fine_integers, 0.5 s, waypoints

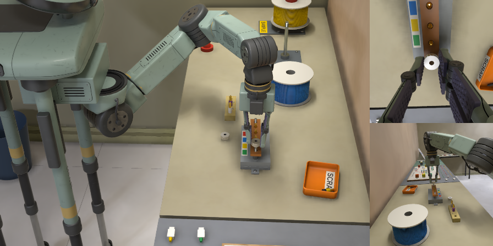R 640 -151 816, 0 0 -100, 100 -8 0, 22. Base. Camera 579 -1369 1719, -8 81 -58, 100 7 -4
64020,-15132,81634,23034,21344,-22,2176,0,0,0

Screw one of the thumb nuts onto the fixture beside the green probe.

64004,-15130,80821,20698,23619,11,1239,-15,8,1
